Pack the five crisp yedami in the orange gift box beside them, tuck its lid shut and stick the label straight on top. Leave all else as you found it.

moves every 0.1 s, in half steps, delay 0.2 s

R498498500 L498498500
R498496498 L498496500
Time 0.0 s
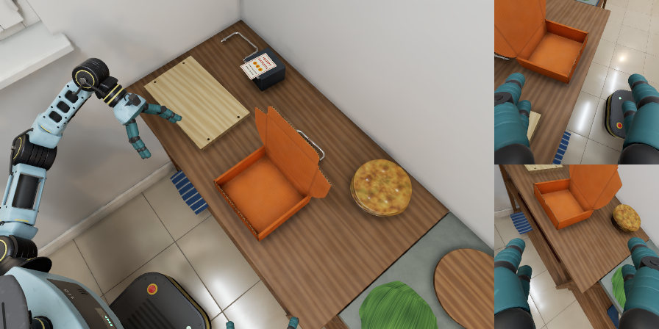C565 R502680244515561578595468506111t519434631i519566631m481566631r481434631e483712163 L434691362563565458448496415112t519566631i519434631m481434631r481566631e344698354

R498488498e500488500 L498488498e502490500
R498476498e500478500 L498478498e500478500
R496462500e500464500 L498464498e500464500
R496450500e500452500 L496450500e500452500
R496438500e500438500 L496438500e502440500
R498428500e502428500 L496426500e506432500
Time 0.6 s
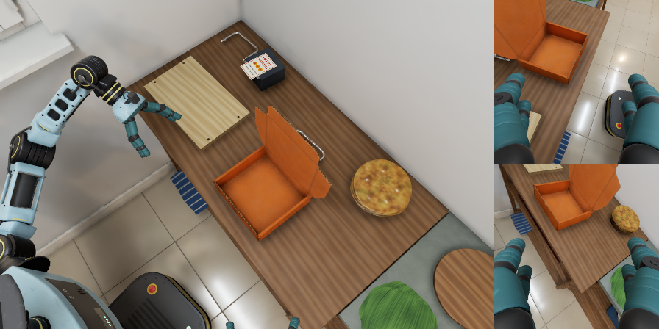C565 R502677244515561578595468506111t519434631i519566631m481566631r481434631e483709163 L434688362563565458448496415112t519566631i519434631m481434631r481566631e344695354

R498426498e500426500 L498426498e506432500
R498428498e500428500 L498428498e504432500
R498430498e500432500 L498432498e504434500
R498434500e500434500 L498434500e502434500
R498436500e500436500 L498436500e502436500
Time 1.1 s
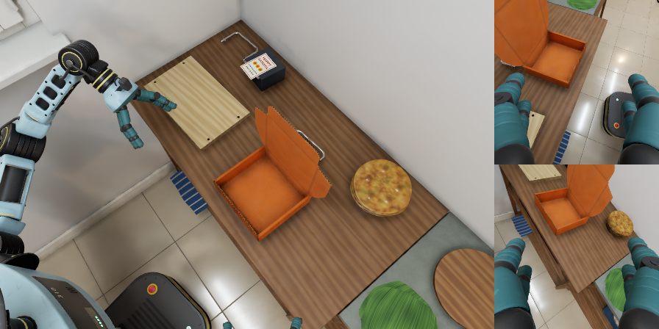C565 R502664244515561578595468506111t519434631i519566631m481566631r481434631e484696163 L434675362563565458448496415112t519566631i519434631m481434631r481566631e344683354

R498436500e500438500 L498436498e502436500
R498436498e500438500 L498436498e500438500
R496434498e500436500 L498434498e502436500
R496436498e500436500 L496436500e502438500
R496438500e500438500 L496438500e500438500
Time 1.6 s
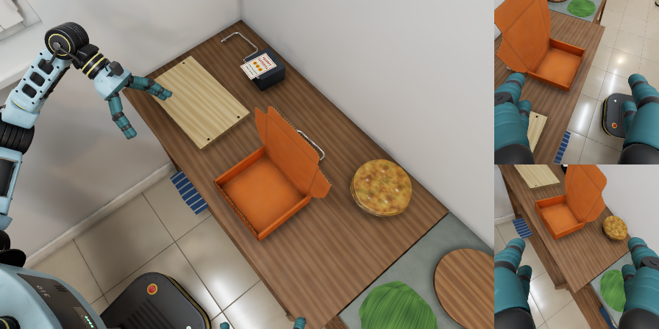C565 R502651244515561578595468506111t519434631i519566631m481566631r481434631e484683163 L434662362563565458448496415112t519566631i519434631m481434631r481566631e345670354

R498436500e500436500 L496436500e502438500
R498436500e500436500 L498438498e502438500
R498436498e500436500 L498436498e502438500
R498436498e500436500 L498436498e502436500
R496438498e500440500 L498438498e500438500
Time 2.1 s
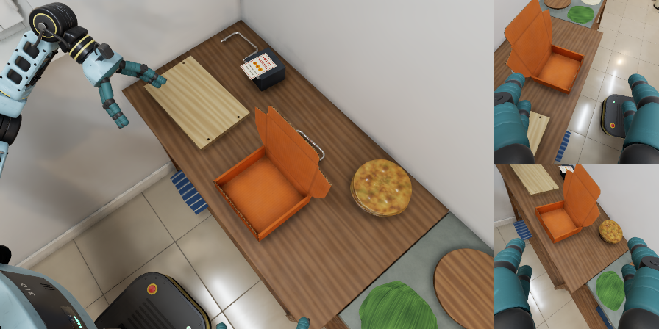C565 R502639244515561578595468506111t519434631i519566631m481566631r481434631e484671163 L434650362563565458448496415112t519566631i519434631m481434631r481566631e345658354

R496446500e498446500 L498446500e498442500
R496458500e498458500 L496458500e496452500
R498470500 L496470500e496466500
hold
hold
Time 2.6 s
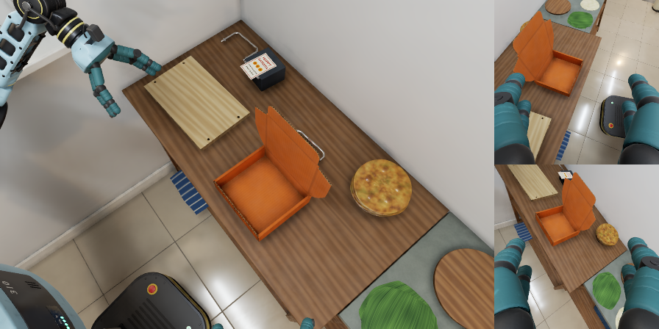C565 R502628244515561578595468506111t519434631i519566631m481566631r481434631e483660163 L434639362563565458448496415112t519566631i519434631m481434631r481566631e344646354

hold
hold
R496498498
B505500501
B515501502
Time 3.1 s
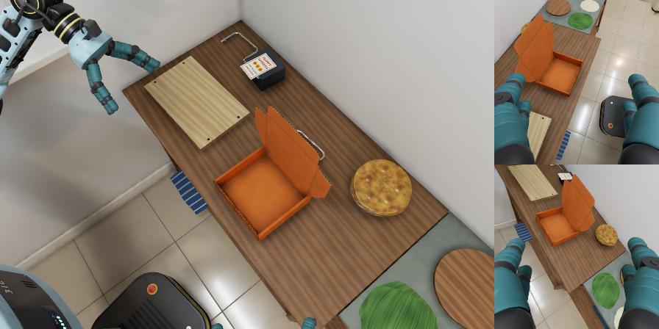C565 R502626244515561578595468506111t519434631i519566631m481566631r481434631e483658163 L434637362563565458448496415112t519566631i519434631m481434631r481566631e344644354

B528502503
B539503505
B546503506
L504504508 B549503506
B548503506
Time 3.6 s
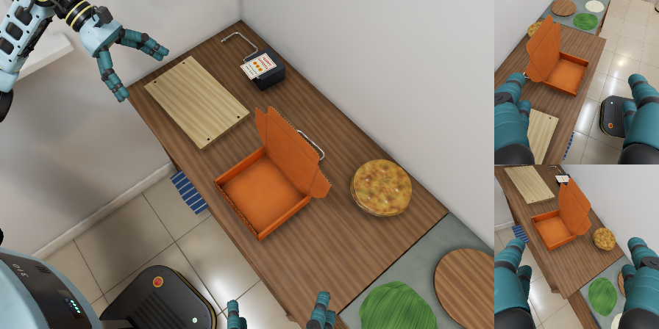C565 R509625255514560578594468507111t519434631i519566631m481566631r481434631e490658172 L440637372564565459449496414112t519566631i519434631m481434631r481566631e349644362

B543503505
B534502504
B522501503
hold
hold
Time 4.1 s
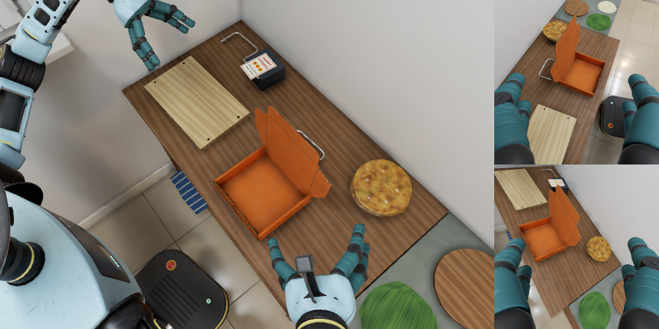C565 R523626276513561578594469509111t519434631i519566631m481566631r481434631e506658192 L452637392564565460450496413112t519566631i519434631m481434631r481566631e360644379

hold
R506518502504506508500t500512500i500488500m500488500r500512500 B501500500
R521544519507512516500
R541578532513522531500t500511500i500489500m500489500r500511500
R548604534520532541500t500510499i500490499m500490499r500510499
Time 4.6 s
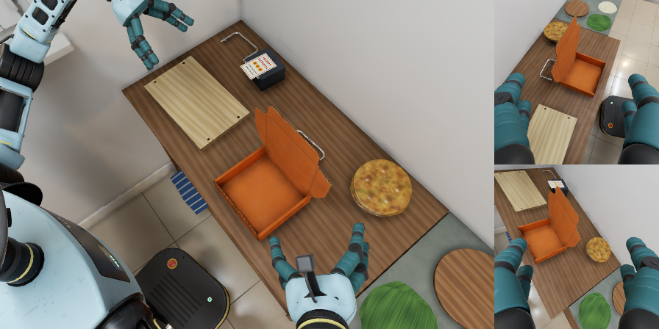C565 R523626276513560579595470508104t519440632i519561632m481561632r481439632e507658195 L451636392565565460450496413112t519566631i519434631m481434631r481566631e362644381

R551620530524538549500t500511500i500490500m500490500r500510500
R555632533526542551500t500511500i500489500m500489500r500511500
R558636537526542553500t500512500i500489500m500489500r500511500e444594497
R562640541525544555500t500512500i500489500m500489500r500511500e442582497
R562642543525544555500t500505500i500489500m500489500r500511500e442572497
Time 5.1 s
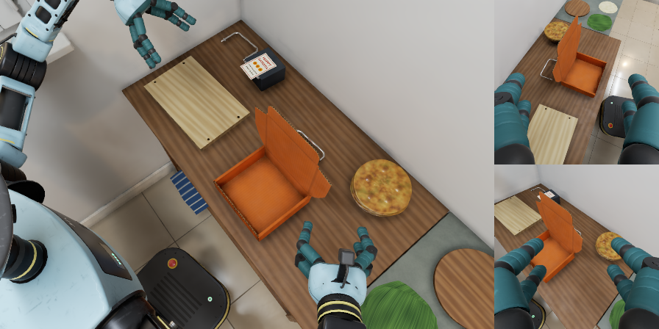C565 R534647283514553584599499484072t519457631i519545631m481545631r481455631e503676195 L452637392565565460450496413112t519566631i519434631m481434631r481566631e362644381

R560642541525544555500t500504500i500496500m500496500r500504500e446564504
R558640539527544555500t500502500i500496500m500496500r500504500e453558510
R558640539527544555500t500505499i500495499m500495499r500505499
R560640541527544555500t500501500i500499500m500499500r500501500
R560640541525544555500t500505499i500493499m500493499r500507499
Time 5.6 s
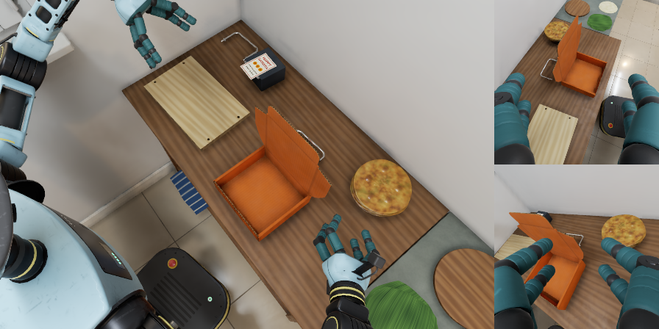C565 R547675292520544588583539461053t519466631i519535631m481535631r481465631e492690196 L452637393565565460450496413112t519566631i519434631m481434631r481566631e362644381

R560640541525544555500t500499500i500501500m500501500r500499500
R560642541525544555500i500501500m500501500r500499500
R560640541525546555500i500502500m500502500r500498500
R560638543525546555500
R560638543525546555500
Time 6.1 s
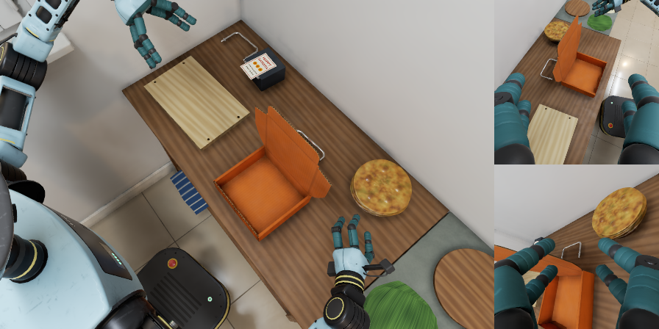C565 R559702300530538588549573452048t519468631i519532631m481532631r481468631e487700202 L452637393565565460450496413112t519566631i519434631m481434631r481566631e362644381

R560638543525544555500
R560638543526544553500
R556630541524542551500
R544608536520534543500
R531580527515526533500
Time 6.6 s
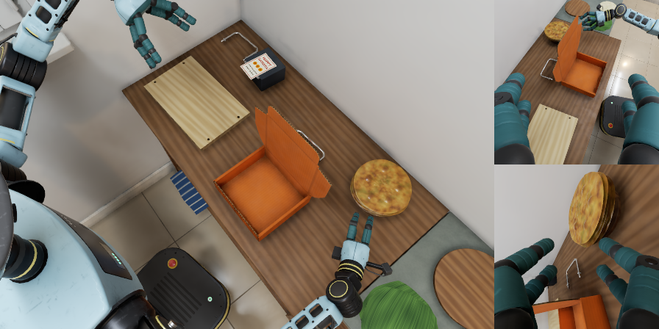C565 R572729308541536584504591459049t519467631i519533631m481533631r481467631e485709218 L452637393565565460450496413112t519566631i519434631m481434631r481566631e362644381

R519548515507518520500
R510524506
hold
hold
hold
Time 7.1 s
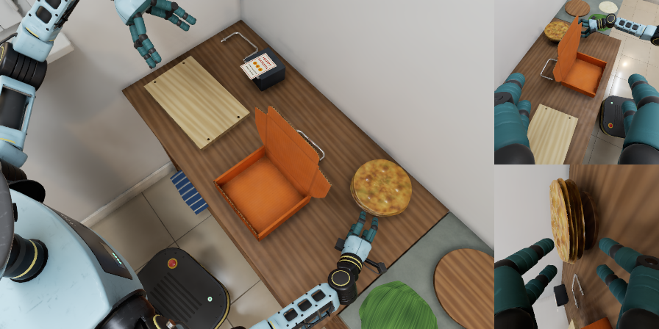C565 R578742313546537581482593468049t519467631i519533631m481533631r481467631e486711231 L452637393565565460450496413112t519566631i519434631m481434631r481566631e362644381

hold
hold
R498498498
R498496496
hold
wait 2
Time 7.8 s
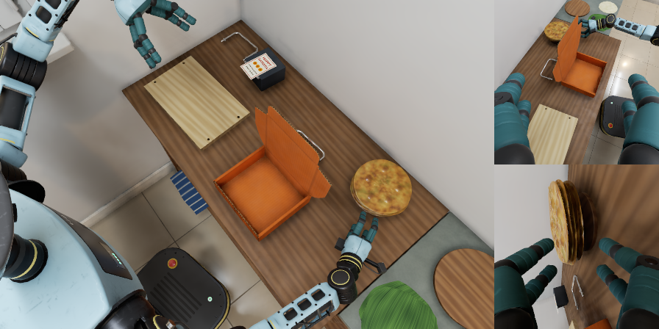C565 R578742313547537580481593468049t519467631i519533631m481533631r481467631e486711231 L452637393565565460450496413112t519566631i519434631m481434631r481566631e362644381

R506506510506500496500
R513514523510500494500
R522524535514500493500
R528526543514500491500
R528522547512500493500
R524516547510500494500
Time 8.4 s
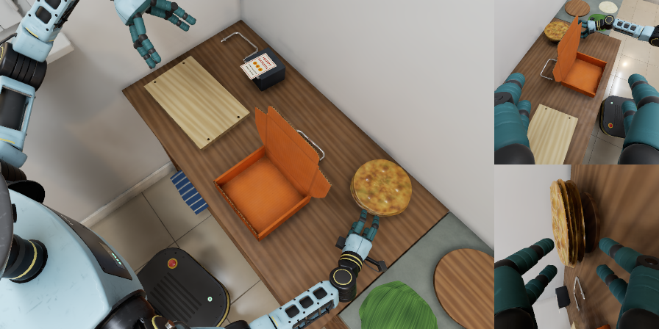C565 R580744315547533582484594471049t519467631i519533631m481533631r481467631e487710235 L452637393565565460450496413112t519566631i519434631m481434631r481566631e362644381

R522508543
R520502541
R520500537
R517498533
R511492523
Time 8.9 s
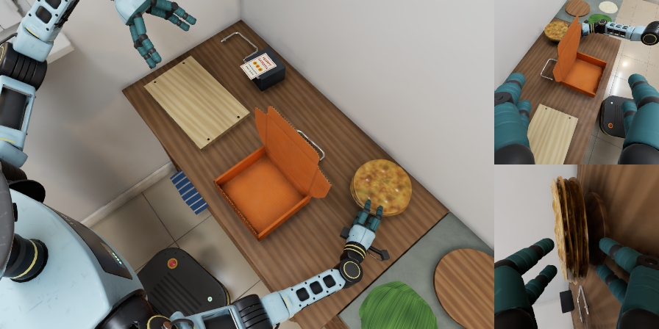C565 R585747324548525584487597478049t519467631i519533631m481533631r481467631e493705249 L452637393565565460450496413112t519566631i519434631m481434631r481566631e362644381

R505488512
R500484504
R498482498
R493486488
R487492479
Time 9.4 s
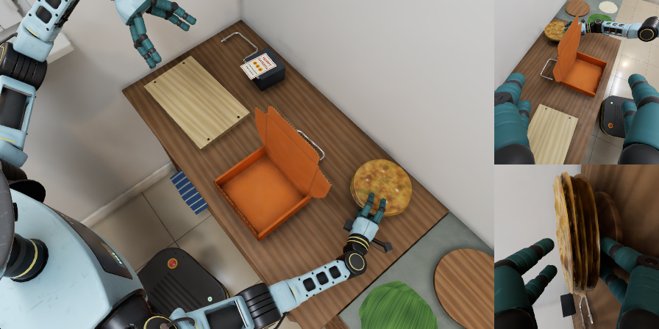C565 R588746329548526584487597478049t519467631i519533631m481533631r481467631e497701254 L452637393565565460450496413112t519566631i519434631m481434631r481566631e362644381

R483494471
R479496467
R480496465
R477498467
R479498469
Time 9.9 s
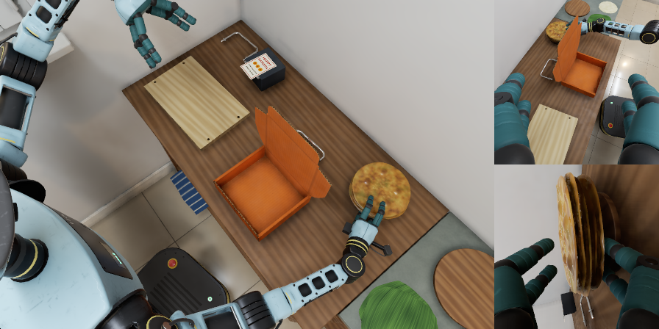C565 R586745326548526584487597477050t519467631i519533631m481534631r481467631e493705249 L452637393565565460450496413112t519566631i519434631m481434631r481566631e362644381

R481498471
R485502477
R489506485m500499500
R492510492i500499500
R496512496
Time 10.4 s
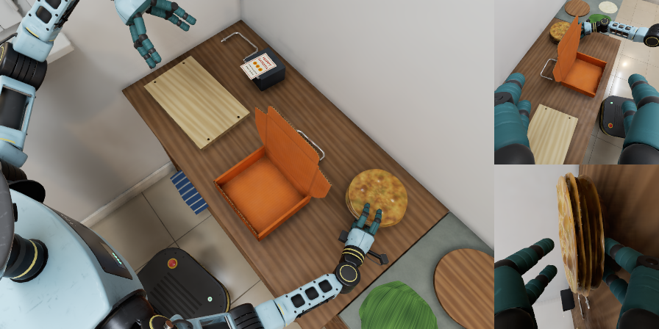C565 R583745320548526584487597477050t519467631i519534631m481534631r481467631e489709243 L452637393565565460450496413112t519566631i519434631m481434631r481566631e362644381

R504510506
R511506519
R517500531
R520500535
R520500535
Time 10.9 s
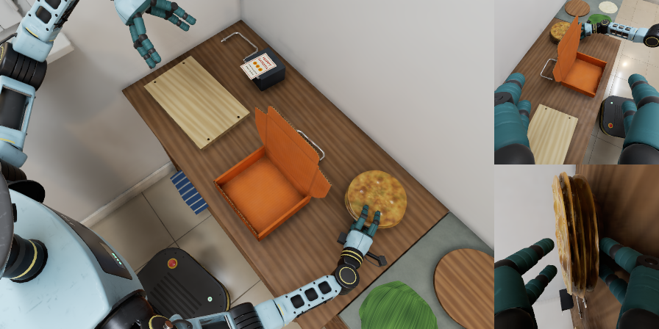C565 R583747320548526584487597478049t519467631i519533631m481533631r481467631e489708245 L452637393565565460450496413112t519566631i519434631m481434631r481566631e362644381

R517498533
R511498523
hold
hold
R498498500
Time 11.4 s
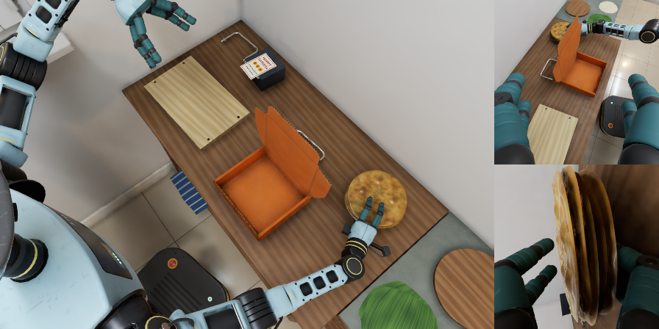C565 R587747327548525584487597478049t519467631i519533631m481533631r481467631e495703252 L452637393565565460450496413112t519566631i519434631m481434631r481566631e362644381

hold
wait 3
R496496498
hold
hold
hold
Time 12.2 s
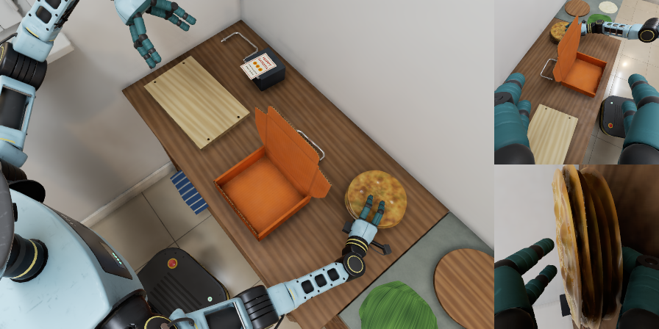C565 R587747327548526584487597478049t519467631i519533631m481533631r481467631e496702253 L452637393565565460450496413112t519566631i519434631m481434631r481566631e362644381

hold
Rt500505500i500495500m500495500r500505500
hold
Ri500495500m500495500r500505500
Rt500505500i500495500m500495500r500505500
Rt500505500i500495500m500495500r500505500
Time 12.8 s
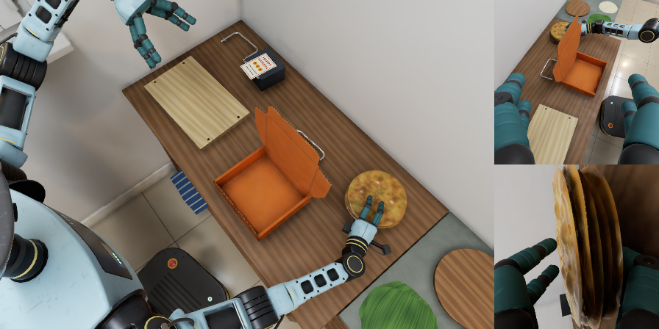C565 R587747327548526584487597478042t519471631i519530631m481530631r481471631e496702253 L452637393565565460450496413112t519566631i519434631m481434631r481566631e362644381

Ri500501500m500495500r500505500
Rt500504500i500502500m500495500r500505500
Rt500504500m500498500r500505500
Rt500504500m500500499r500505500
Rt500504500m500500499r500505500
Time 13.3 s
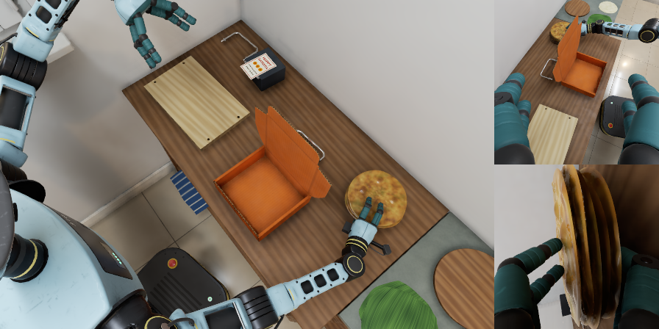C565 R587747327548526584487597478034t519477631i519528631m481525631r481477631e496702253 L452637393565565460450496413112t519566631i519434631m481434631r481566631e362644381

Rt500501500i500498500m500497499r500501500
Rt500503499i500493499m500490498r500505498
Rt500504498i500490498m500488497r500507497
Ri500492498r500508497
Ri500496499m500490498
Rm500491498
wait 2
R496484496504500498500
R494472494508500494500
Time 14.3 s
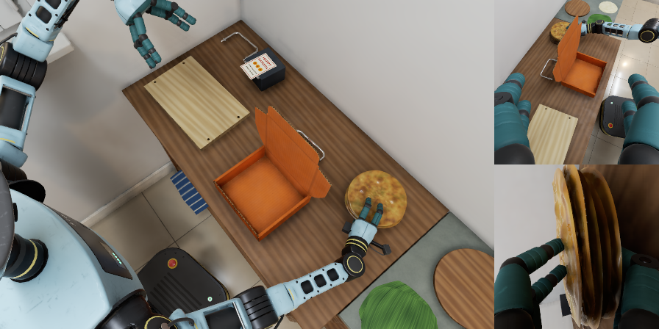C565 R587747327548526584487597478028t519480630i519525630m481524631r481480631e496702253 L452637393565565460450496413112t519566631i519434631m481434631r481566631e362644381

R492458492510500492500
R492452490512500493500
R485446477514500493500i500495499m500490498
R476444461514498493500e466530452
R461452438m500491498
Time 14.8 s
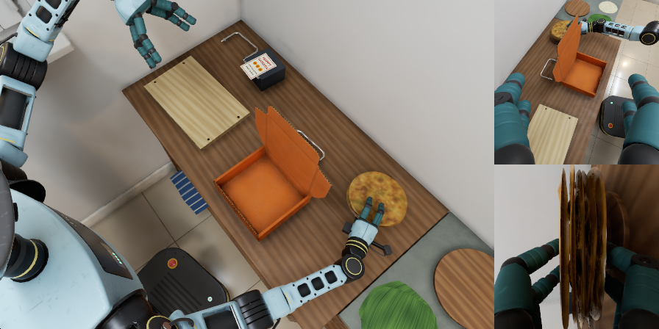C565 R586741326549520585490598483027t519481630i519525630m481524631r481481630e493705251 L452637393565565460450496413112t519566631i519434631m481434631r481566631e362644381

R448464418506496496500
R436474407504494498500
R430478403502492498500
R424480404502490498500t500502500
R420482408500490498500
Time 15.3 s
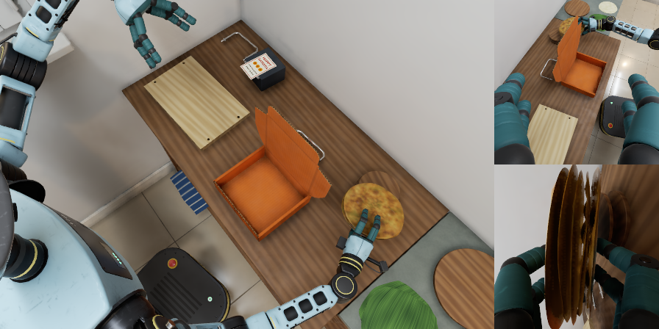C565 R578734313548515587493599487027t519481630i519525630m481523631r481481630e483712237 L452637393565565460450496413112t519566631i519434631m481434631r481566631e362644381

R412484416502490500500
R407484424502490500500
R399486433502490500500
R395486443500490500500
R388486459500488500500
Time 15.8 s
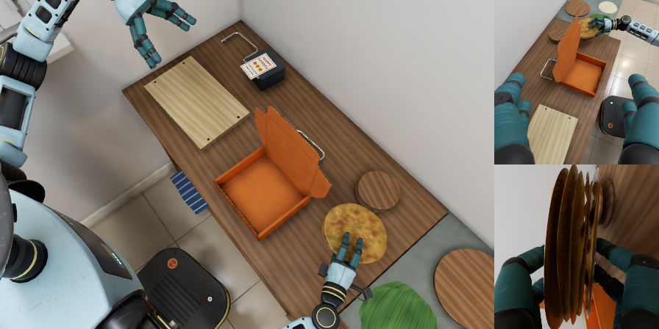C565 R562731296543515589493599487027t519481630i519525630m481523631r481481630e469715219 L452637393565565460450496413112t519566631i519434631m481434631r481566631e362644381

R383486475500488498500
R382486493500488498500
R381486511500488500500
R385486529502488500500
R390486545502488500500
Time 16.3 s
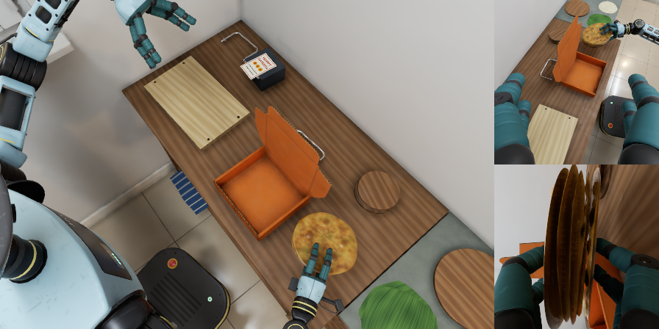C565 R539729290537516592494599485027t519481630i519525630m481523631r481481630e451713209 L452637393565565460450496413112t519566631i519434631m481434631r481566631e362644381

R399486561502488500500
R407488574500488500500
R414490584500486500500
R422492590500488500500
R431494597500488500500
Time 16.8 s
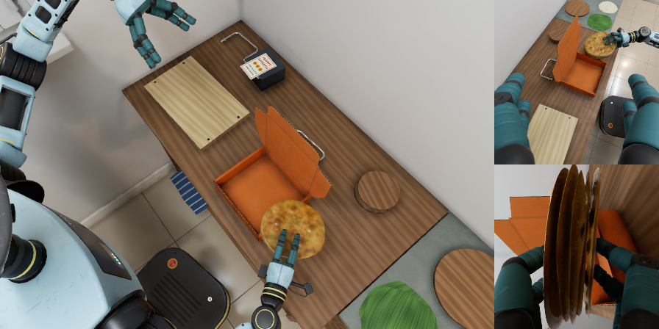C565 R519726301530516594495599484027t519481630i519525630m481523631r481481630e439710207 L452637393565565460450496413112t519566631i519434631m481434631r481566631e362644381

R439496601500488500500
R449500604500488500500
R457504600500488500500
R468506585500490500500
R477504565
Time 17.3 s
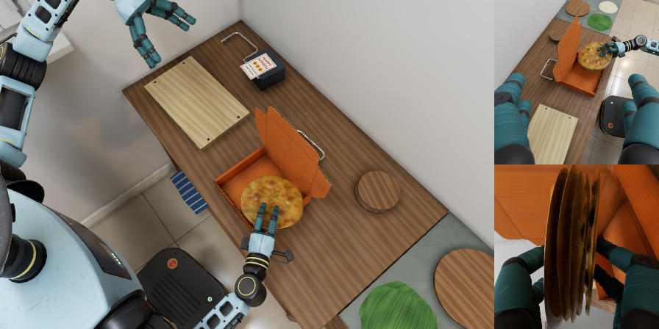C565 R506726321522517596496599484027t519481630i519525630m481523631r481481630e439713213 L452637393565565460450496413112t519566631i519434631m481434631r481566631e362644381

R486504539
R493502518500498500500
hold
hold
hold
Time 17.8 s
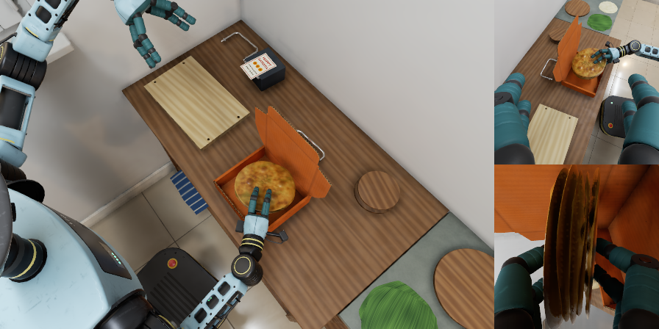C565 R503727331519517597497599483027t519481630i519525630m481523631r481481630e440716221 L452637393565565460450496413112t519566631i519434631m481434631r481566631e362644381

hold
hold
hold
R502500498
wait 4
R500510502492500502500
R502522506484500503500
R501534512478500505500
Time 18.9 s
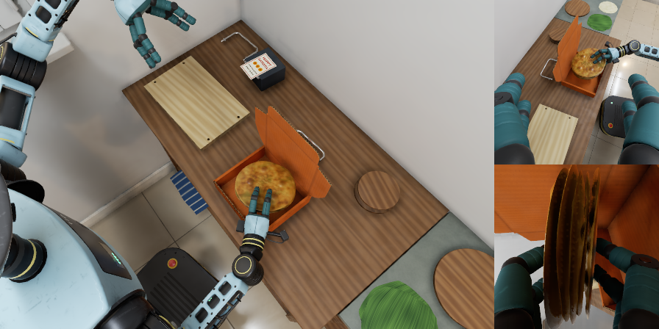C565 R503727331519517597497599483027t519481630i519525630m481523631r481481630e441716221 L452637393565565460450496413112t519566631i519434631m481434631r481566631e362644381

R503540514474500505500
R503542514476500505500
R503542514478500503500r500507498
R501542512482500503500
R502538510484500503500
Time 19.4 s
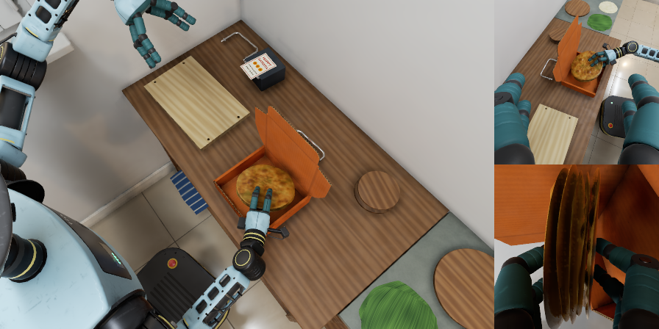C565 R504734334518530594494595470027t519481630i519525630m481523631r481481630e441717226 L452637393565565460450496413112t519566631i519434631m481434631r481566631e362644381

R500532506484500503500
R500526502484500503500
R500522500484500503500
R500520498484500503500
R500520500484500503500i500496499m500491497
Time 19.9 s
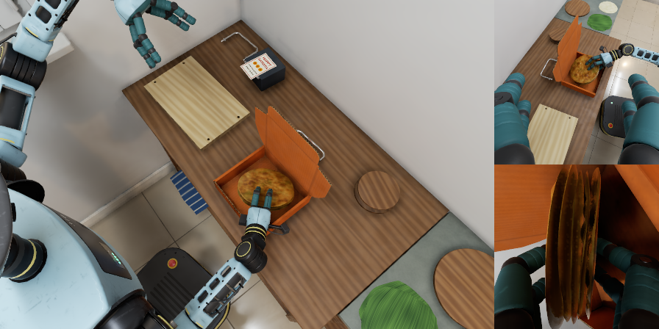C565 R504742336517542589492591459027t519481630i519525630m481523631r481481631e442717231 L452637393565565460450496413112t519566631i519434631m481434631r481566631e362644381

R502518500484500503500
Rt500503499
R500506498492500502500
hold
R500500498
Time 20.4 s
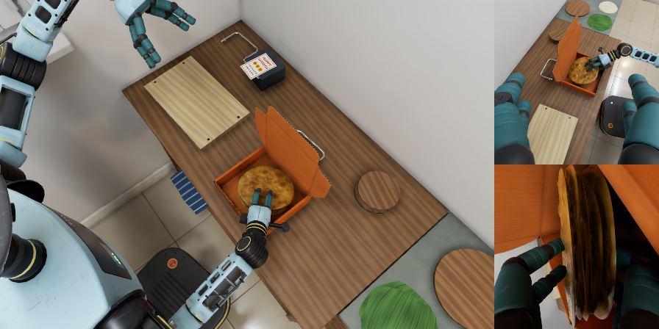C565 R504746336516551585491586450027t519481630i519525630m481524631r481481630e442718234 L452637393565565460450496413112t519566631i519434631m481434631r481566631e362644381

hold
hold
R500500500494500502500t500501500i500498500m500495499r500503500
R500500502490500502500t500499500i500499500m500499500r500499500
R500500504484500503500t500498500i500502500m500502500r500498500
R502498506482500503500t500496500i500504500m500504500r500496500
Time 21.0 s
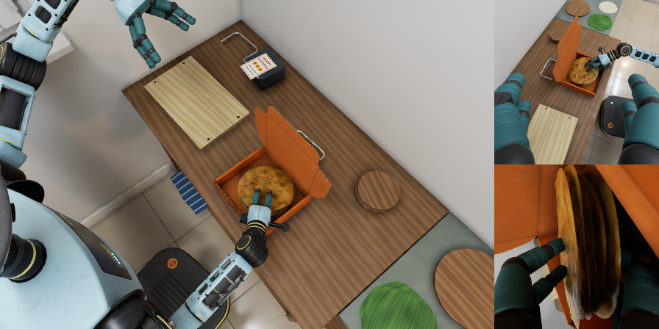C565 R504746336516553583490585448028t519481630i519525631m481524631r481481630e442718235 L452637393565565460450496413112t519566631i519434631m481434631r481566631e362644381

R502500506482500503500t500488500i500511500m500511500r500488500
R502500506482500503500t500473500i500525500m500523500r500473500
R502502504484500503500t500466500i500540497m500531500r500464499
R500502502486500501500t500465500i500544494m500532500r500468501
R500504500490500502500t500478500i500536491m500523499r500479500
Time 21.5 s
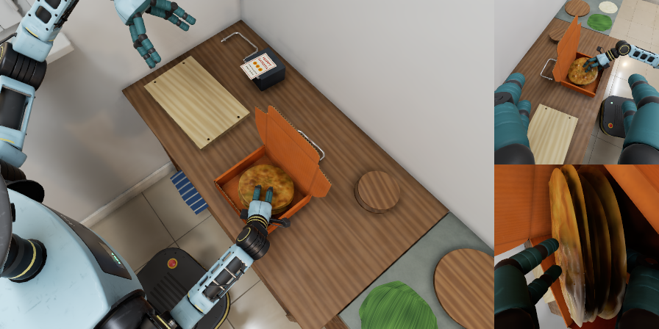C565 R504747337515562577489579439052t519468631i519536631m481534632r481469631e443718239 L452637393565565460450496413112t519566631i519434631m481434631r481566631e362644381

R498510498490500502500i500531489m500514498r500487500
R500518496492500504500t500498500i500529486m500514496r500494499
R500520494492500504500i500530484m500514495
R498522492492500506500i500531483m500515495
R498524490492500504500i500533482m500517494
